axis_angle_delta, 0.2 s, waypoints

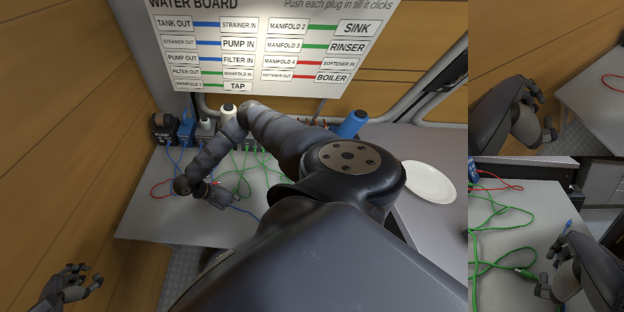R 306 -217 67, 13 -48 -87, -96 -26 0, 14, tips 18 27 106, 17 68 108, 7 43 74, -10 40 66, -21 39 59. L 369 242 152, 18 -46 -87, -93 -37 0, 14, tips 17 -27 106, 17 -67 108, 7 -43 75, -10 -40 66, -22 -39 59. Base. Head -43 54. Camera 103 -50 702, 43 -40 -81, -68 -73 0

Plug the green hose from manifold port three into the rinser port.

right position: 0.1 0.1 0.0; rotation: 0.82 -0.47 0.31 0.1; gripper: 1.4; thumb: 0.0 0.0 0.0; middle: 0.0 0.0 0.0; ring: 0.0 0.0 0.0; little: 0.0 0.0 0.0
left position: 0.0 0.0 0.0; gripper: 1.4; thumb: 0.0 0.0 0.0; index: 0.0 0.1 0.0; middle: 0.0 0.0 0.0; ring: 0.0 0.0 0.0; little: 0.0 0.0 0.0
base: 0.0 0.0 0.0
head: 0.2 0.0
